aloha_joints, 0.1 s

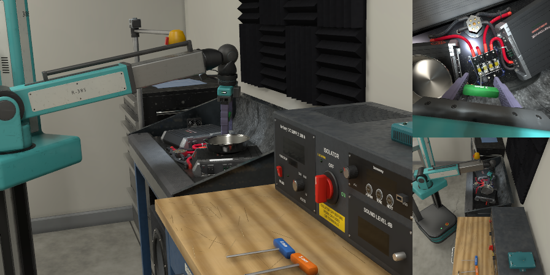R joints -51 98 227 6 -98 35, 489 594 910, -8 6 -99, -30 95 8, 75. Torso joints 559. Camera 1457 -1221 1340, -49 84 -22, 87 49 -5
[-0.898, 1.703, 0.227, 0.102, -1.712, 0.605, 0.59, 0.559]

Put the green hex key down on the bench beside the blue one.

[-0.891, 1.710, 0.227, 0.115, -1.714, 0.601, 0.51, 0.559]
